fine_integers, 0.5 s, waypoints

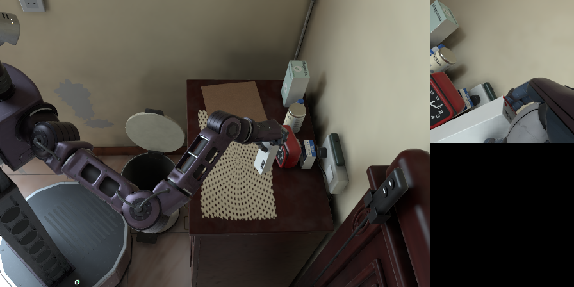R 464 -556 1010, 21 -32 -93, 90 -31 31, 29, tips 13 16 105, 19 57 105, 5 59 105, -8 35 47, -18 35 43. Camera -150 -827 1954, 45 34 -83, 67 -74 6
46441,-55569,100953,22735,15541,-95,2887,1281,1648,10450,1946,5702,10509,492,5889,10499,-823,3494,4715,-1847,3502,4299

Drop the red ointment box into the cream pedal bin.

44342,-42403,99815,20767,19384,1355,1393,1357,3176,10072,1871,4927,10337,527,5133,10302,-825,3579,4718,-1821,3504,4293
